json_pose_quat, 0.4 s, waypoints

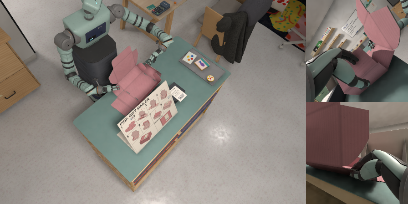R 523 -134 849, 22 87 -44, 78 11 62, 1, tips 12 33 105, 18 43 106, 3 49 106. L 568 172 920, 8 -52 -85, -12 84 -52, 59, tips 13 -3 104, 17 -75 105, 3 -75 106. Base. Camera 1256 -579 2239, -30 35 -89, 70 72 5
{"right": {"position": [0.523, -0.134, 0.849], "rotation": [0.146, -0.431, -0.732, -0.507], "gripper": 0.001, "thumb": [0.012, 0.033, 0.105], "index": [0.018, 0.043, 0.106], "middle": [0.003, 0.049, 0.106]}, "left": {"position": [0.568, 0.172, 0.920], "rotation": [0.023, -0.069, 0.960, -0.271], "gripper": 0.059, "thumb": [0.013, -0.003, 0.104], "index": [0.017, -0.075, 0.105], "middle": [0.003, -0.075, 0.106]}, "base": [0.000, 0.000, 0.000]}

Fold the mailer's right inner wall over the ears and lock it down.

{"right": {"position": [0.527, -0.134, 0.854], "rotation": [0.156, -0.439, -0.730, -0.499], "gripper": 0.000, "thumb": [0.018, 0.068, 0.083], "index": [0.016, 0.020, 0.092], "middle": [0.004, 0.035, 0.098]}, "left": {"position": [0.574, 0.173, 0.919], "thumb": [0.012, -0.004, 0.105], "index": [0.017, -0.076, 0.105], "middle": [0.003, -0.074, 0.106]}}
